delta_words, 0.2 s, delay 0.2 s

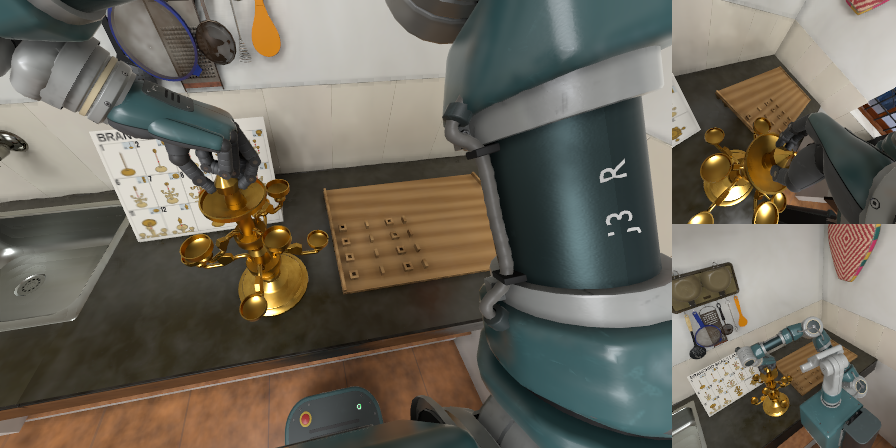R -159 210 258, 0 100 1, 91 0 41, 26, tips 15 24 124, 24 65 125, 6 66 126, -10 42 56, -22 42 51. Base. Head -10 50. Camera 543, 0 77 64, 100 0 0

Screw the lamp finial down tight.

R left 1 near 2 ccw 9 open 4t500498500i500501500m500501500r499500501l500500500 B500500500
